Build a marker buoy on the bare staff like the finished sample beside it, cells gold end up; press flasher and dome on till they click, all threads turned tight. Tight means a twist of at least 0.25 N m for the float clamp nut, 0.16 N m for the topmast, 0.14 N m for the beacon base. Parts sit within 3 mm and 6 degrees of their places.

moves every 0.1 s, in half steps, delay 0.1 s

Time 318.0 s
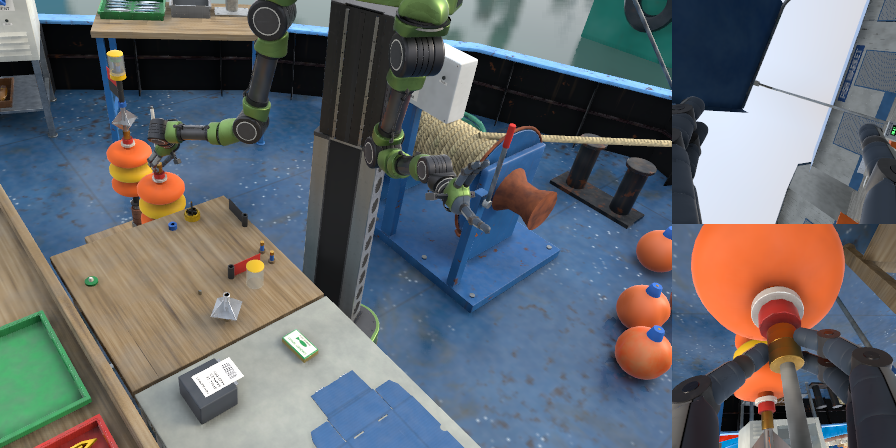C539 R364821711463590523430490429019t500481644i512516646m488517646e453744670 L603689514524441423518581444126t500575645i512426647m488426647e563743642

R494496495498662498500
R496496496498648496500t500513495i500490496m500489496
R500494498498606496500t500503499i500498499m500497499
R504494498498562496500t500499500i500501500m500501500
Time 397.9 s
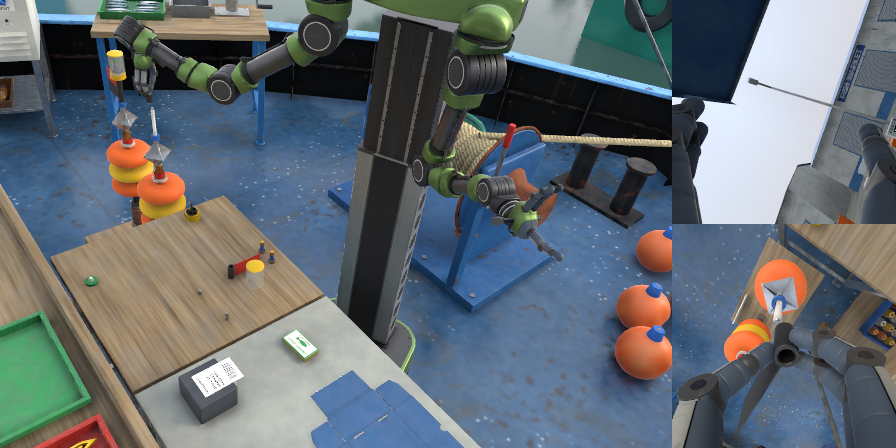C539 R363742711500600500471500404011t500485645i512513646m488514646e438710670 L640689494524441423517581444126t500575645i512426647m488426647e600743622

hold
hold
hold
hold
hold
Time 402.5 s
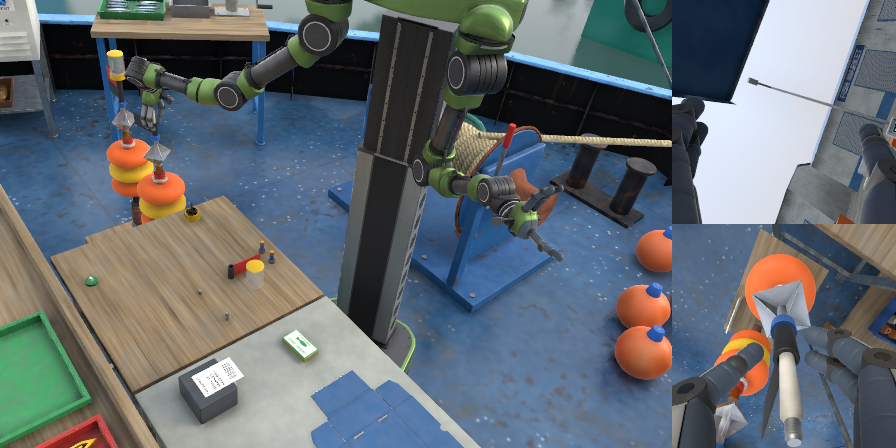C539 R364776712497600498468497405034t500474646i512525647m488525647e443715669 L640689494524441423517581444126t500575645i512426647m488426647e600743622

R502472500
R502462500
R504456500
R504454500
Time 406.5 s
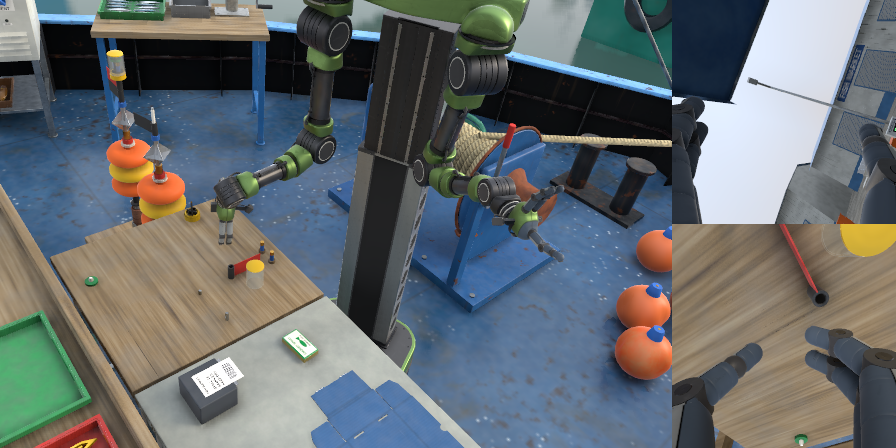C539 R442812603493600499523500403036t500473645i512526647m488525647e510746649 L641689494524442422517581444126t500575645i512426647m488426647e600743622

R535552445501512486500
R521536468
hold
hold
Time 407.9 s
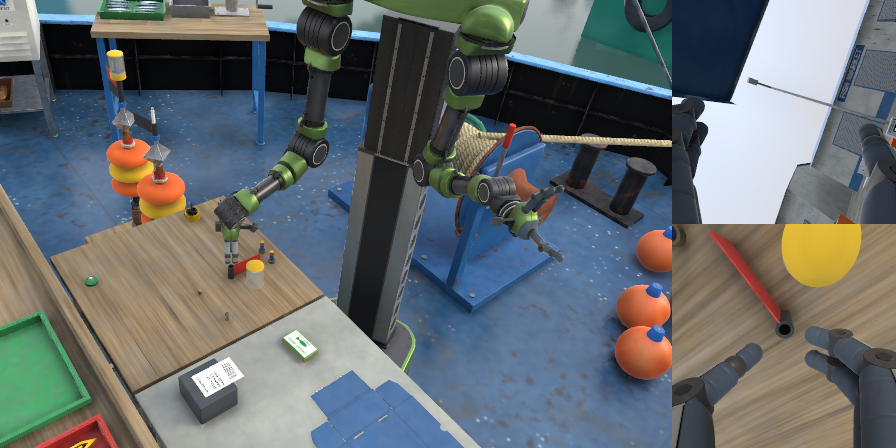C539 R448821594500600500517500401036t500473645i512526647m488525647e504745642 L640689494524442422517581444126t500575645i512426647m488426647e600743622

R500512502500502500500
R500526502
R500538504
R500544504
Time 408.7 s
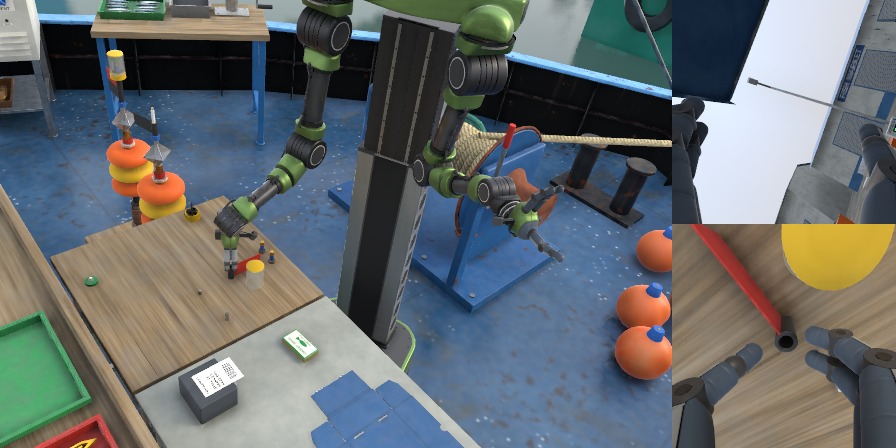C539 R448831595500600500516500401036t500473645i512526647m488525647e502745640 L640689494524442422517581444126t500575645i512426647m488426647e600743622

R500524502
R500520502
hold
hold
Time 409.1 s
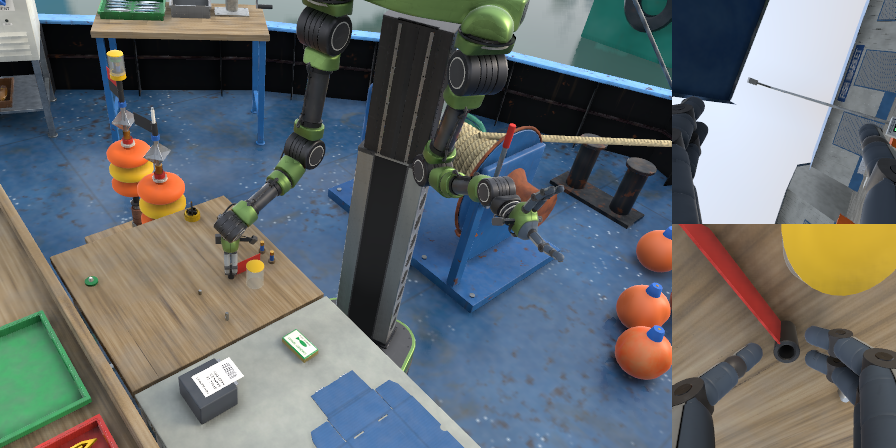C539 R448834595500600500516500401036t500473645i512526647m488525647e501745638 L640689494524442422517581444126t500575645i512426647m488426647e600743622

hold
Rt500504500i500496500m500496500
Ri500495500m500495500
Rt500504500i500495500m500495500
Rt500504500i500495500m500495500
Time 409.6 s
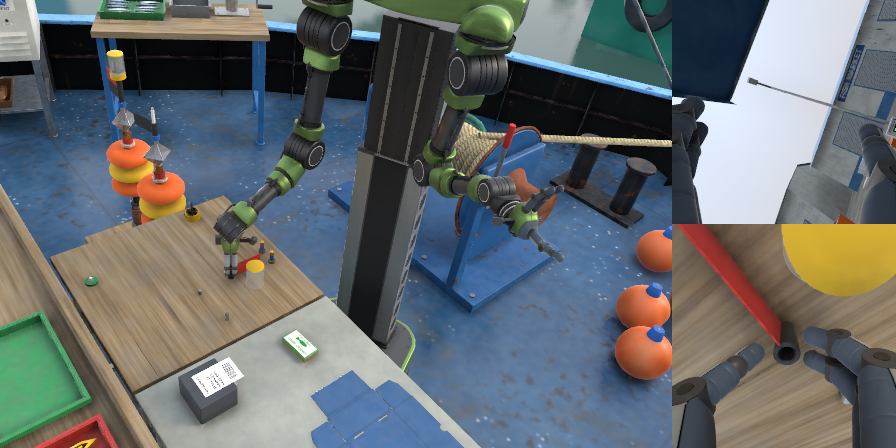C539 R448835595500600500516500401029t500476645i512523647m488522647e501745638 L640689494524442422517581444126t500575645i512426647m488426647e600743622

Rt500504500i500495500m500495500
Rt500504500i500495500m500495500
Rt500504500i500495500m500495500
Rt500504500i500495500m500495500
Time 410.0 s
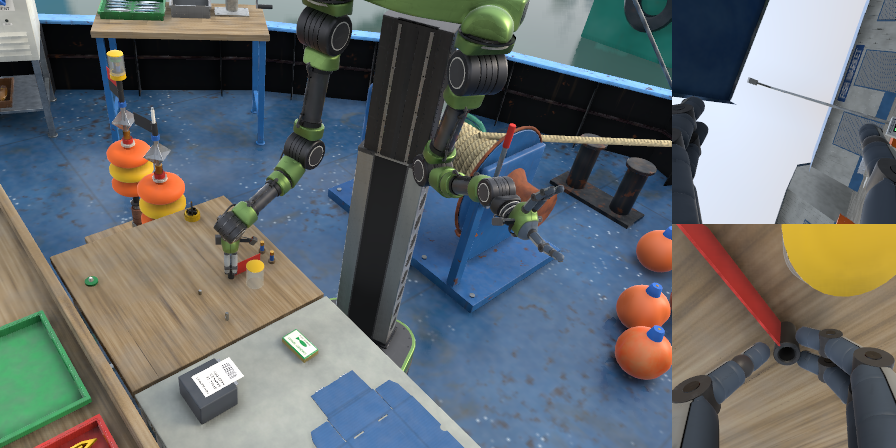C539 R448835595500600500516500401019t500480645i512517647m488517647e501745638 L640689494524442422517581444126t500575645i512426647m488426647e600743622

Rt500504500i500495500m500495500
Rt500504500i500495500m500495500
Rt500501500i500499500m500499500
Rt500506498i500495498m500495498
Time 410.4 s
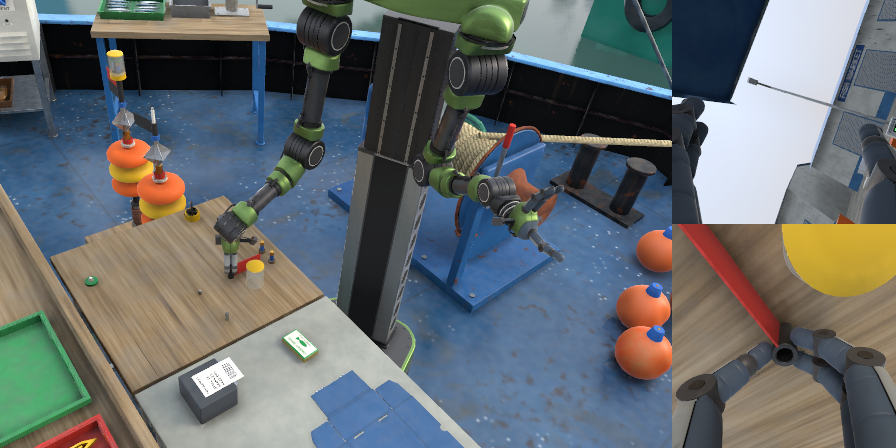C539 R448835595500600500516500401013t500483646i512514647m488513647e501745638 L640689494524442422517581444126t500575645i512426647m488426647e600743622

Rt500512495i500491496m500491496
Rt500516492i500488494m500488494
Rt500515493
Ri500488495m500487495
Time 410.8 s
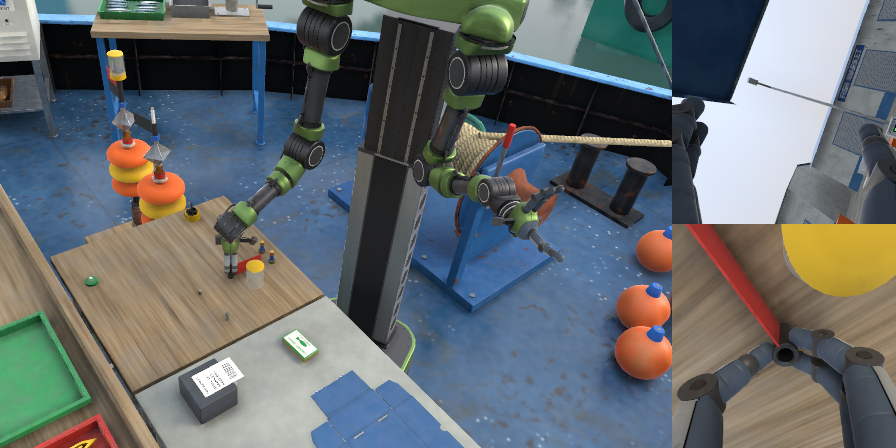C539 R448835595500600500516500401010t500485645i512513646m488512646e501745638 L640689494524442422517581444126t500575645i512426647m488426647e600743622

Ri500487495
hold
hold
R502484502
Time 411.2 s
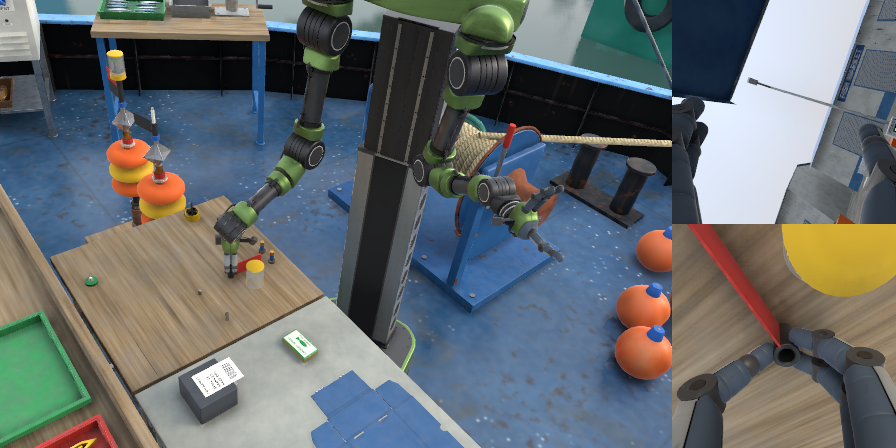C539 R448835595500600500516500401010t500485644i512513646m488512646e501745638 L640689494524442422517581444126t500575645i512426647m488426647e600743622

R500466502500498500500
R493442505500490500500
R483422511500478500500
R468400521500460500500
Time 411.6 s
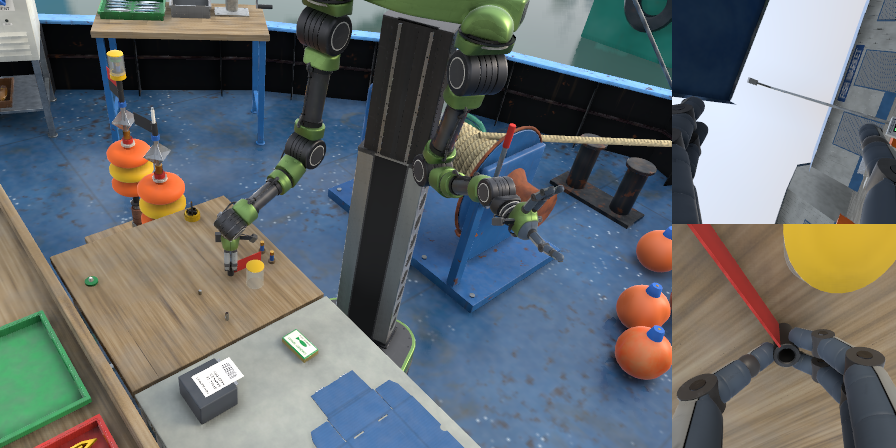C539 R447831595500600500517500402010t500485644i512513646m488512647e502745640 L640689494524442422517581444126t500575645i512426647m488426647e600743622

R459384533500444500500
R464374541500434500500
R480370548500428500500
R503364554500424500500
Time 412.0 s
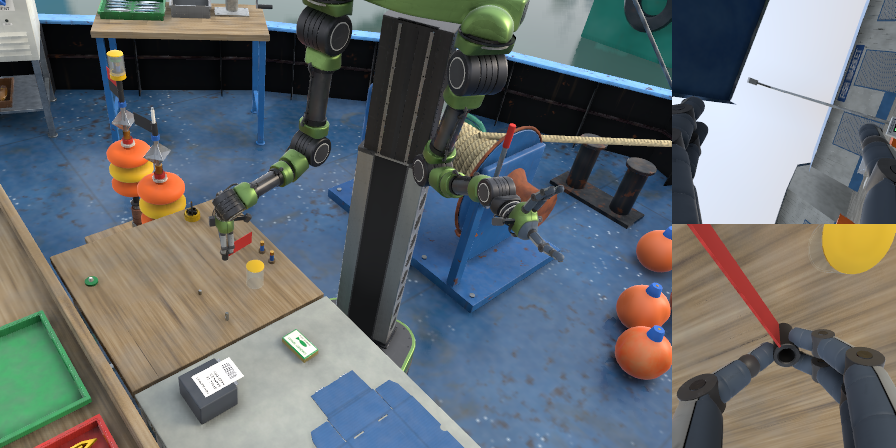C539 R441812599500600499545499411010t500485644i512513646m488512647e508746648 L640689494524442423517581444126t500575645i512426647m488426647e600743622

R525358556502422502500
R536362551502426502500
R536372543502432502500
R527392533500444500500
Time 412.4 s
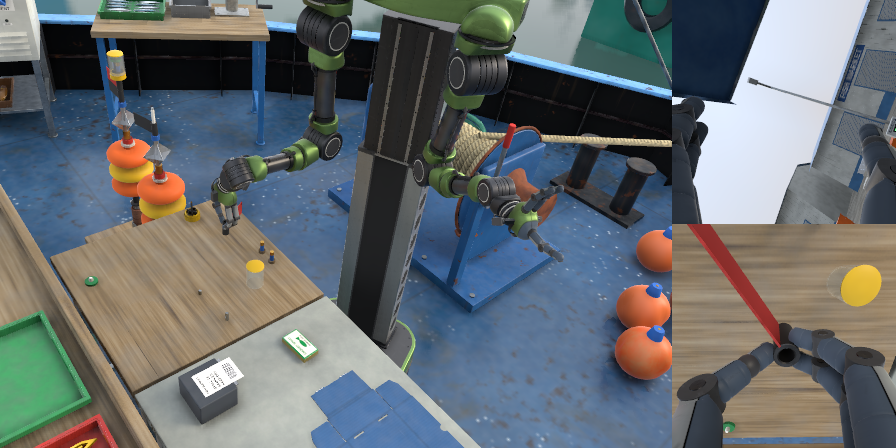C539 R443794606500600500573499432010t500485644i512513646m488512647e516745656 L640689494524441423517581444126t500575645i512426647m488426647e600743622

R520414524500454500500
R511444515500470500500
hold
hold
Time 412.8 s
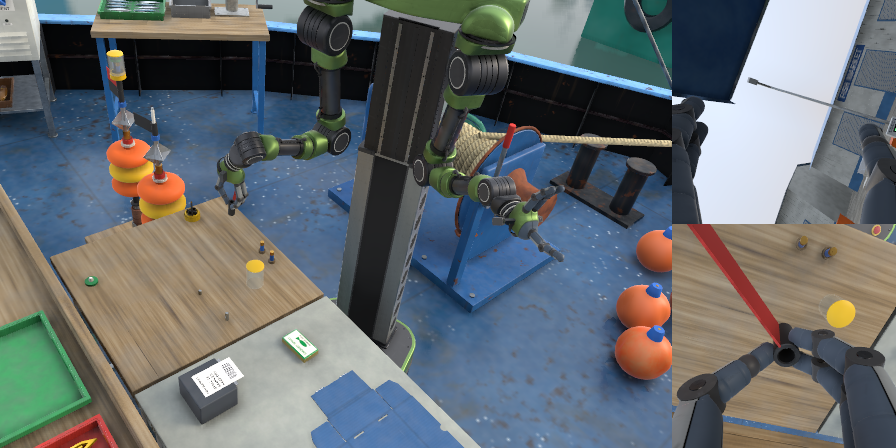C539 R447779610500600500589500454010t500485644i512513646m488512647e522744661 L641689494524441423517581444126t500575645i512426647m488426647e600743622

hold
hold
R502498502t500513495m500486494
hold
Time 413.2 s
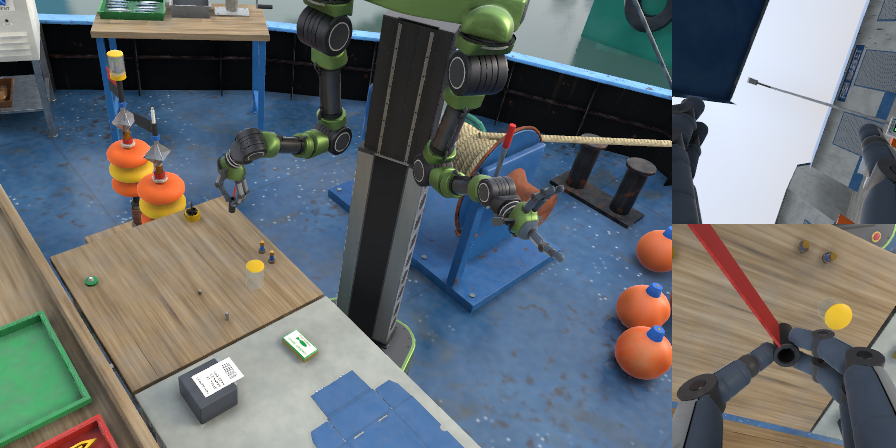C539 R447778611500600500590500456010t500485644i512513646m488512647e522744661 L641689494524442422517581444126t500575645i512426647m488426647e600743622

B497497500
B492491500
B487484500
B481477500
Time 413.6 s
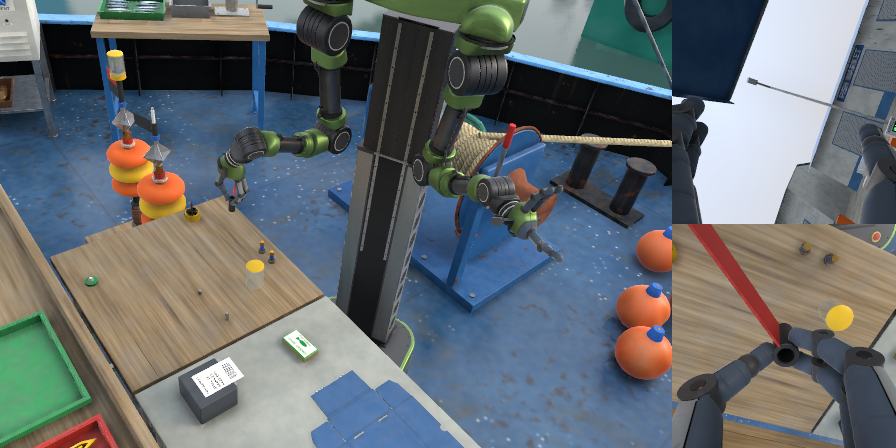C539 R446778613500600500590500456010t500485644i512512646m488512646e521744666 L640690496524442422517581444126t500575645i512426647m488426647e599743626

B476471500
B471465499
R497500506 B467460499
B463455500
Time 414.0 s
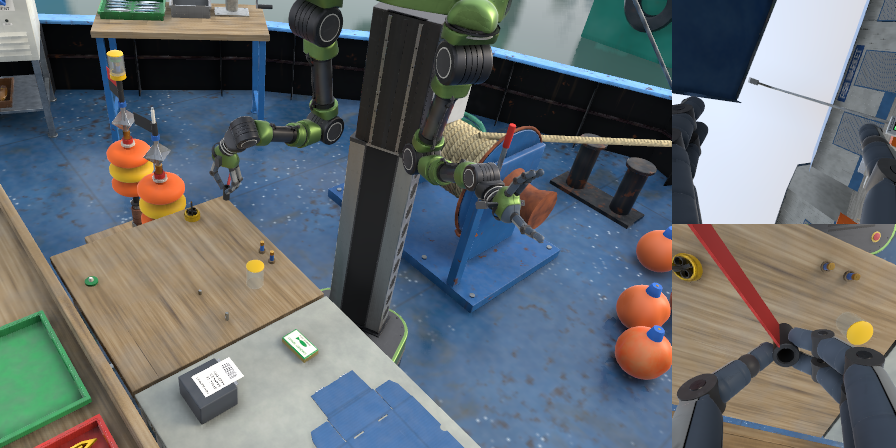C539 R439778629500600500590500456010t500485644i512512646m488512646e516743677 L632689511524442422517581444126t500575645i512426647m488426647e593742638

B460451500
B457449499
B455446499
B454445500
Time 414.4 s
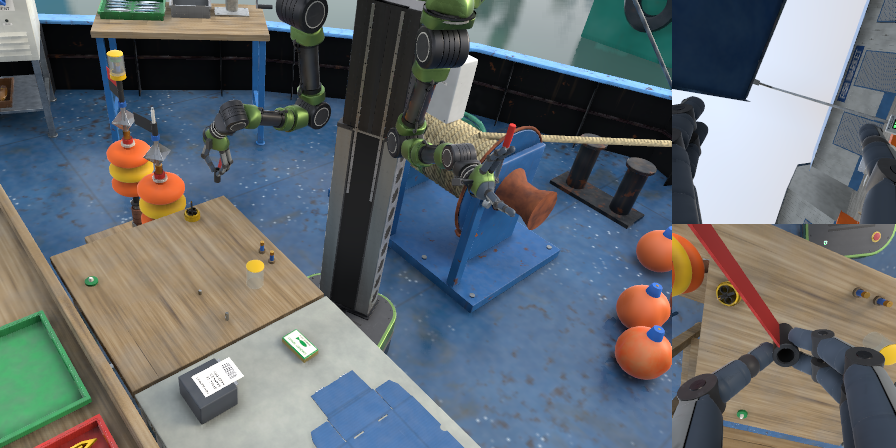C539 R428778653500600500590500456010t500485644i512512646m488512646e505744700 L621689535524442422517581444126t500575645i512426647m488426647e583743661

B453444500
B453444499
B454444499
B456446500
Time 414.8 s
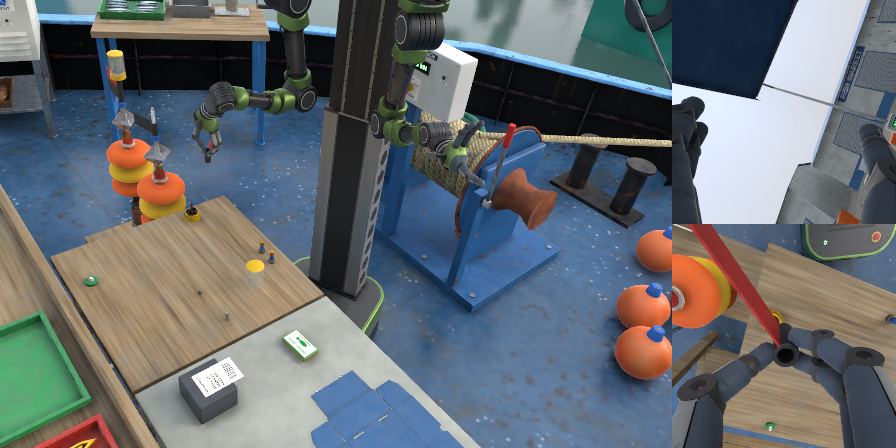C539 R414778685500600500590500456010t500485644i512512646m488512646e489744735 L607689567524441422517581444126t500575645i512426647m488426647e567743695

B458449500
B461453499
B464457499
B468461500
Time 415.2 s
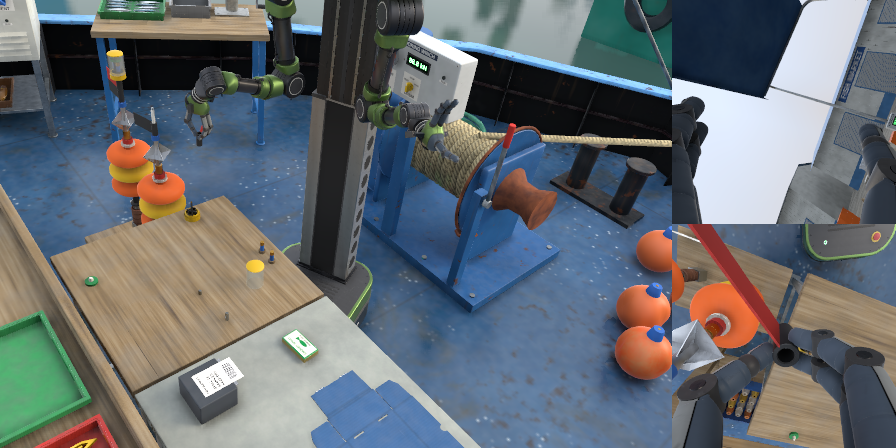C539 R403778709500600500590499455010t500485644i512512646m488512646e478744759 L595689591523441422517581444126t500575645i512426647m488426647e556743719

B472467500
B477473500
B482479500
B488485500
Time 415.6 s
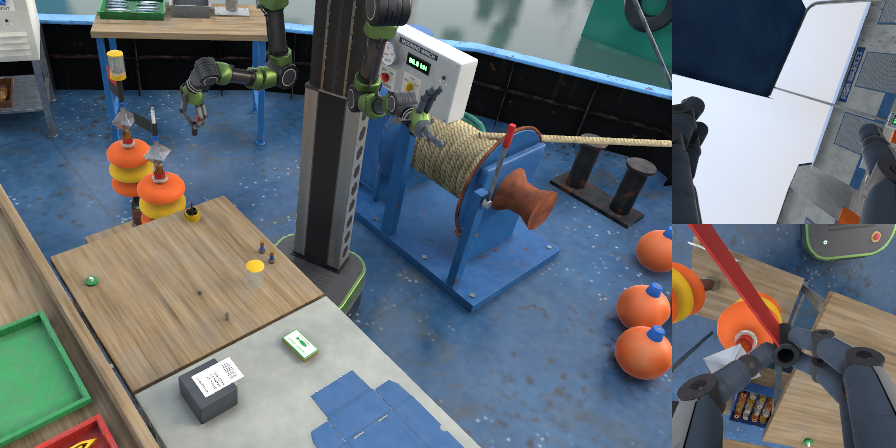C539 R397778723500600499590499455010t500485644i512512646m488512646e473744771 L589688605523441423517581444126t500575645i512426647m488426647e551743731

B493492499
hold
hold
hold
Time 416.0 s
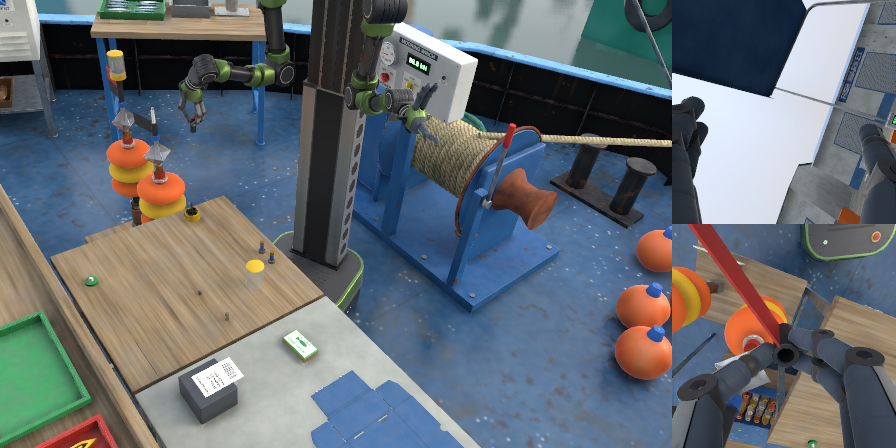C539 R396778726500600500589500455010t500485644i512512646m488512646e471744776 L588689608523441422517581444126t500575645i512426647m488426647e549743736

hold
hold
hold
hold
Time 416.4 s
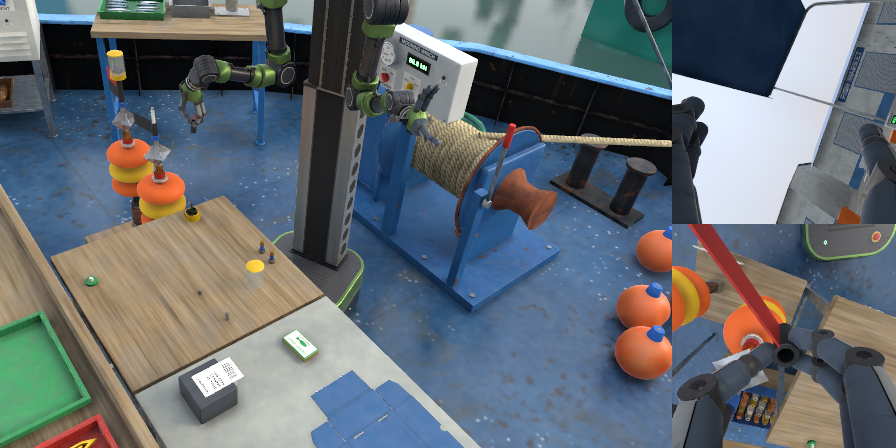C539 R396778725500600500589500455010t500485644i512512646m488512646e471744776 L588689607523442422517581444126t500575645i512426647m488426647e549743736

hold
hold
hold
R490470499500494500500
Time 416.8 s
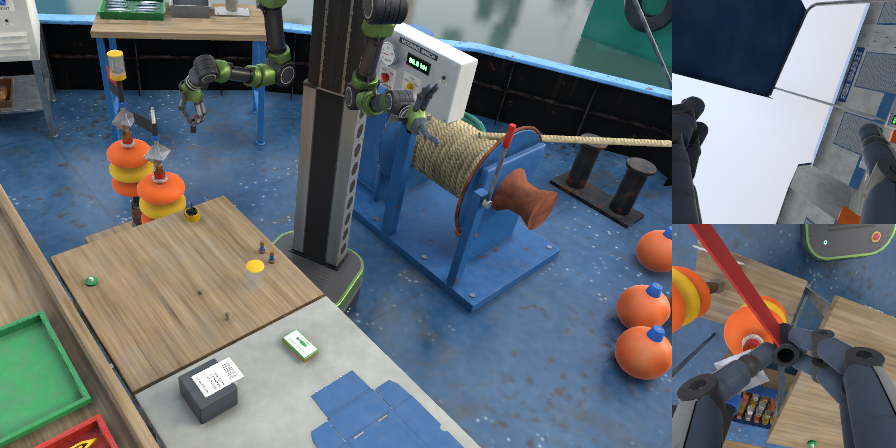C539 R396778726500600500589500455010t500485644i512512646m488512646e471744776 L588689608523442422517581444126t500575645i512426647m488426647e549743736

R474438498500486500500
R456402494500476500500
R443380491500468500500
R427370486500458500500
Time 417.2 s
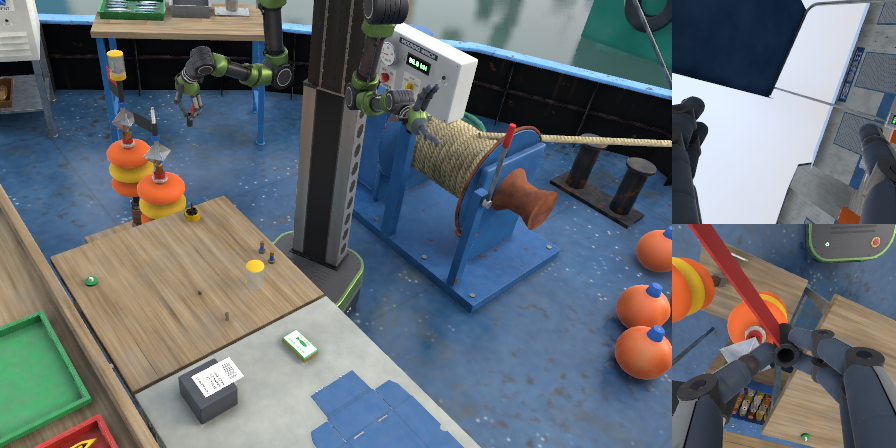C539 R392769725500600500593500462010t500485644i512512646m488512646e469744773 L588689608523442422517581444126t500575645i512426647m488426647e549743736

R415370483500450500500
R410382476500446502500
R408398470500446502500
R413424462500448502500
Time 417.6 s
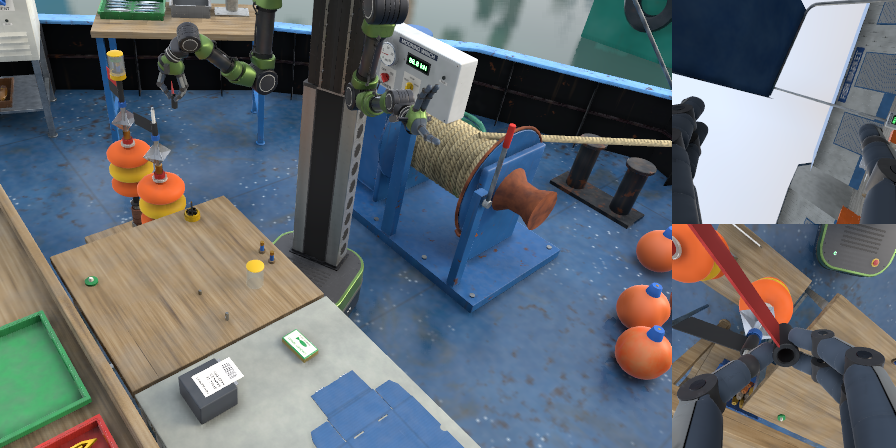C539 R379750721501600500599499487010t500485644i512512646m488512646e455746761 L588689607523442422517581444126t500575645i512426647m488426647e549743736

R417448457500452502500
R430474456500458502500
R441492461500466502500
R462500473500478500500
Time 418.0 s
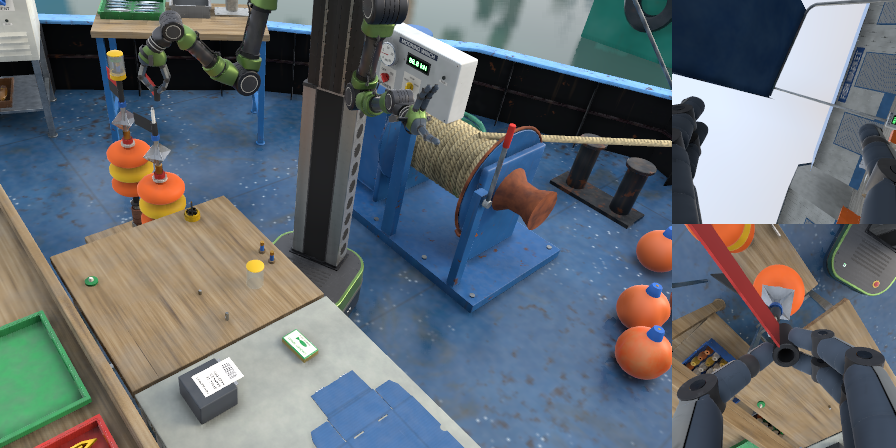C539 R366742714500600500599500514010t500485644i512512646m488512646e438743750 L588689607523442422517581444126t500575645i512426647m488426647e549743736

R481500486500488500500
hold
R500498500
hold
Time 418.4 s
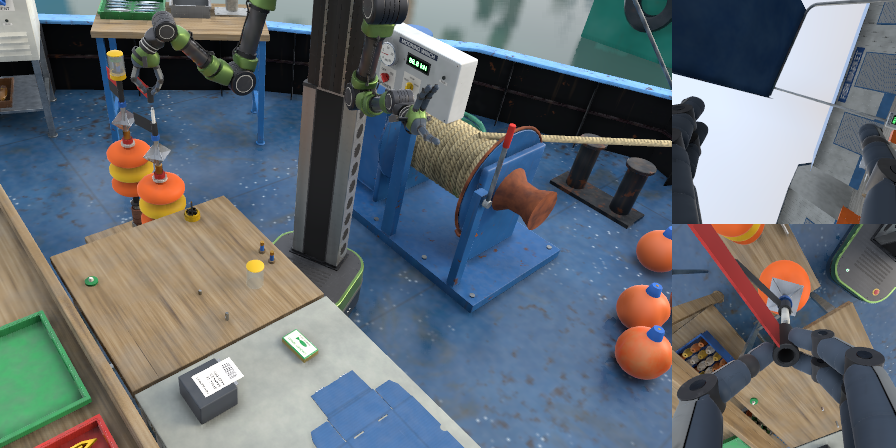C539 R363742712501600500598499519010t500485644i512512646m488512646e436742749 L588689607523442422517581444126t500575645i512426647m488426647e549743736

hold
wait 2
Rt500512496m500485494
R504498502
hold
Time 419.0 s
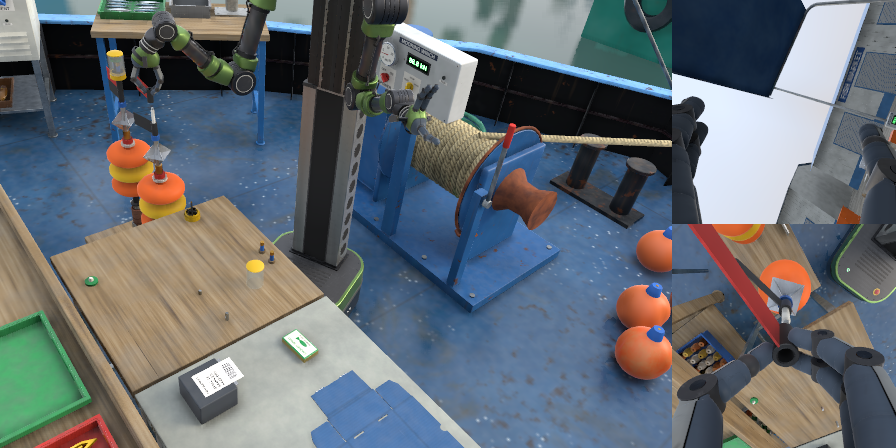C539 R363742712500600500598500519010t500485645i512512646m488511646e436742749 L588689607523442422517581444126t500575645i512426647m488426647e549743736

hold
Rt500514494m500487494
hold
hold
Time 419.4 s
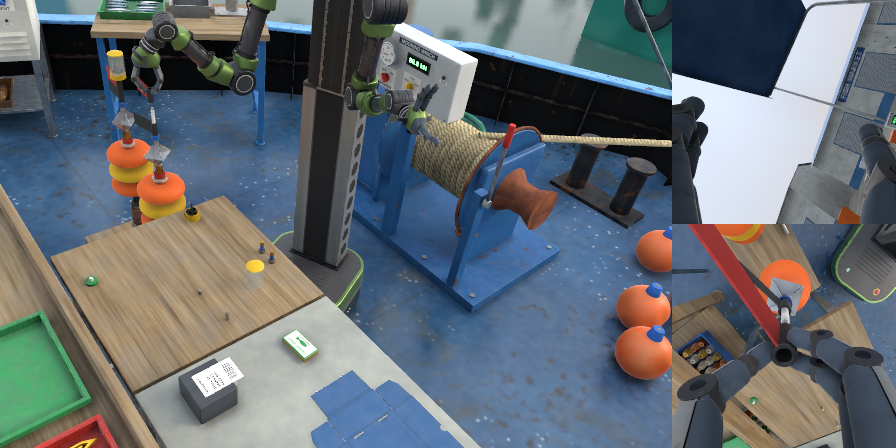C539 R363742712500600500598500519010t500484645i512511646m488511646e436742749 L588689608523442422517581444126t500575645i512426647m488426647e549743736

R504508502500500504500
R506516503499500508500
R508524503499502510500
R508528505
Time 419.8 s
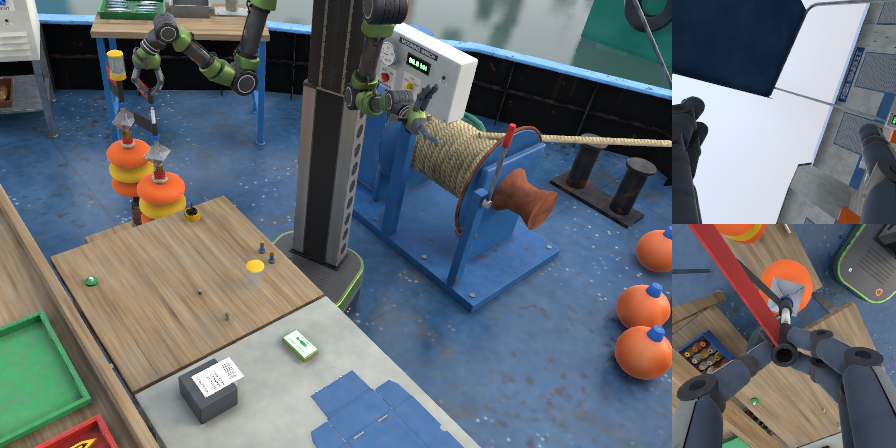C539 R363744712498600500598501519010t500484645i512511646m488511646e437743750 L588689607523442422517581444126t500575645i512426647m488426647e549743736

R506528503
R504532502500500502500
R502536500
R502546502
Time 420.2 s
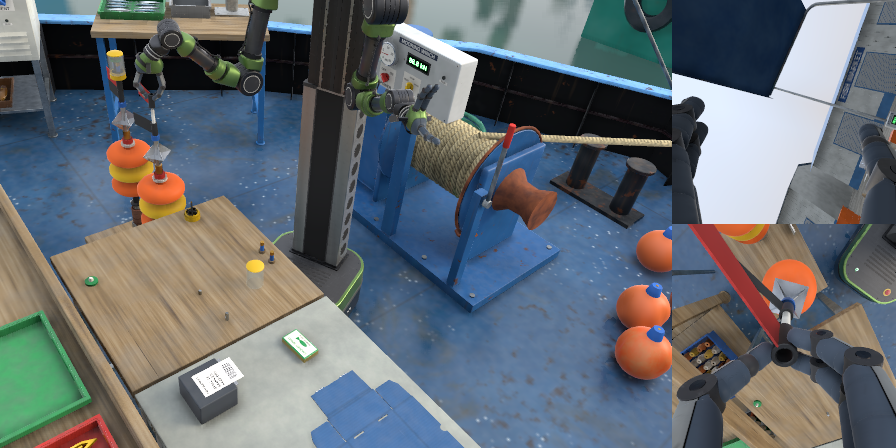C539 R364749712496600500598504518010t500484645i512511646m488511646e443744753 L588689607523442422517581444126t500575645i512426647m488426647e549743736

R502556502
R502562502
R502556502
R502546502
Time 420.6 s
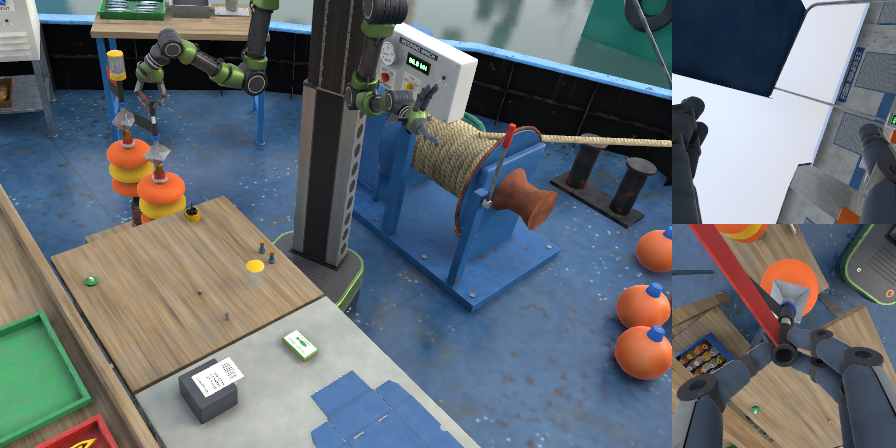C539 R364757712496600500598504518010t500484645i512511646m488511646e446745755 L588689607523442422517581444126t500575645i512426647m488426647e549743736

R502534502
R502526502
hold
R502508502
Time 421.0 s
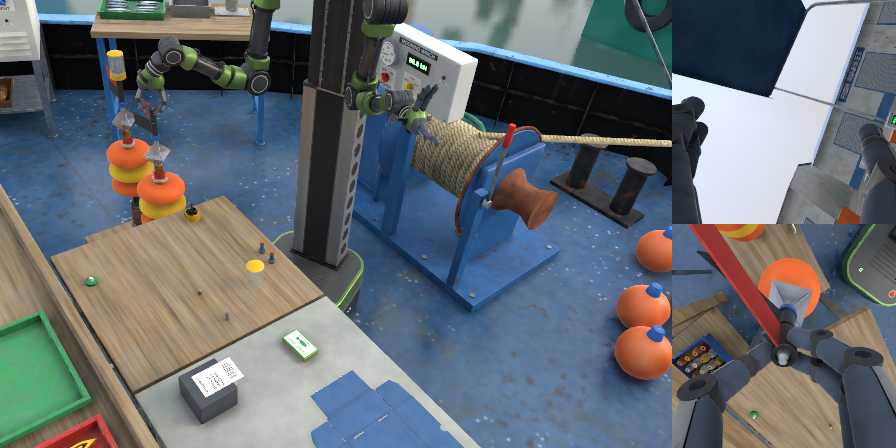C539 R364763712496600500598504518010t500484645i512511646m488511646e449745757 L588689607523442422517581444126t500575645i512426647m488426647e549743736

hold
hold
hold
Rt500508497i500495498m500494497
Rt500501500i500500501m500500501
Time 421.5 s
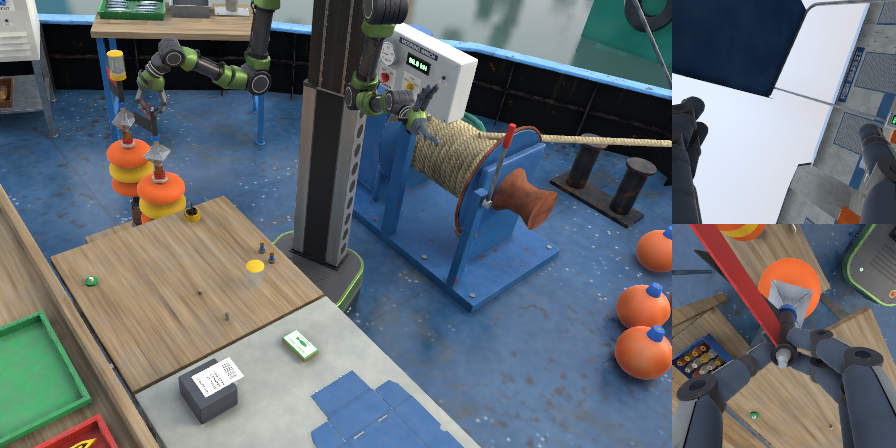C539 R364763712496600500598504518010t500484645i512511646m488511646e449745757 L588689607523442422517581444126t500575645i512426647m488426647e549743736

Rt500499500i500502500m500501500
Rt500497500i500503500m500502500
Rt500496499i500504499m500503499
Rt500492500i500510500m500511500
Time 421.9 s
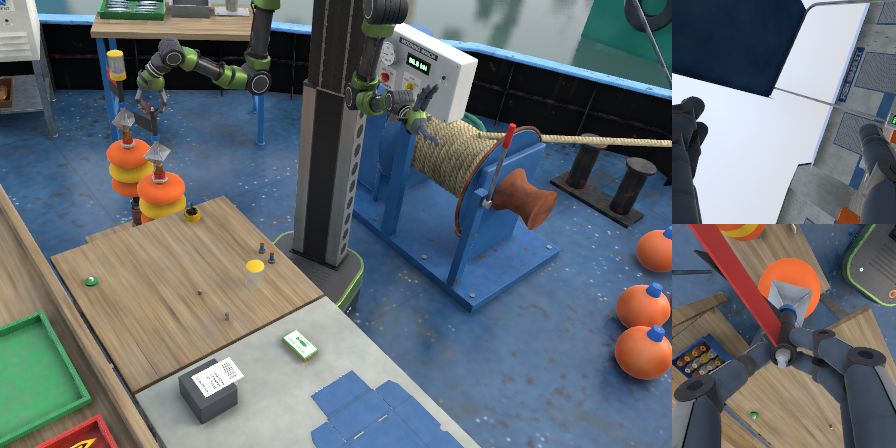C539 R364763712496600500598504518016t500480645i512514646m488513646e449745757 L588689607523442422517581444126t500575645i512426647m488426647e549743736

Rt500490500i500512500m500514500
Rt500494501m500511501
Rt500498500i500505500
hold
